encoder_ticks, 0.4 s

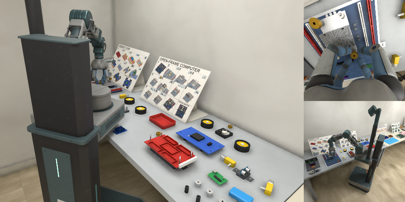R joints -78 65 38 90 0 53 -161, 524 255 73, 0 0 -100, -99 12 0, 30, tips 0 -24 157, 24 0 158, 0 25 157, -24 0 157. Torso joints 584. Base. Camera -762 -521 558, 88 27 -39, 32 -95 5
1166,2792,2480,3067,2046,2647,215,30,0,-24,157,24,0,158,0,25,157,-24,0,157,584,0,0,2048

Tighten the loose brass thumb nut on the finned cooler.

1167,2792,2481,3066,2046,2647,216,16,0,-16,157,15,0,158,0,18,157,-18,0,157,584,0,0,2048
